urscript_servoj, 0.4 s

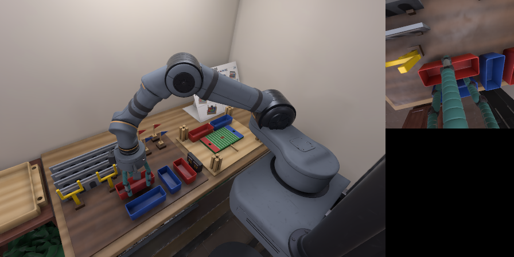R joints 13 -70 61 81 -11 44 15, 457 328 58, 0 0 -100, 50 -86 0, 73. Torso joints 914. Base. Camera -6 460 719, 59 -51 -63, -61 -79 6
servoj([0.2349, -1.2147, 1.0724, 1.4144, -0.1945, 0.7619, 0.2532])
rq_move(111)
set_torso([0.914])
set_base([0.000, 0.000, 0.0000])

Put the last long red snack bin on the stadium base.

servoj([0.3835, -1.3188, 0.8354, 1.6366, -0.2004, 0.7836, 0.2029])
rq_move(120)
set_base([0.000, 0.000, -0.0001])
